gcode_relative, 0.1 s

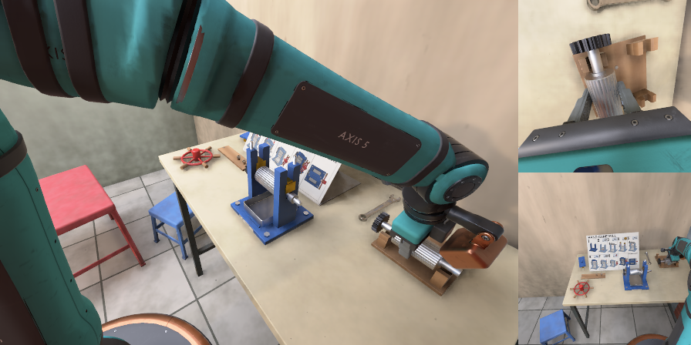R 589 -414 52, 30 -11 -95, 89 -33 32, 45. Camera 134 -351 448, 68 50 -54, 58 -81 -1

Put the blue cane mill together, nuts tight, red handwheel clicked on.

G91 G1 X-0.4 Y0.1 Z7.7 A0.0 B0.0 C0.0 S35.5
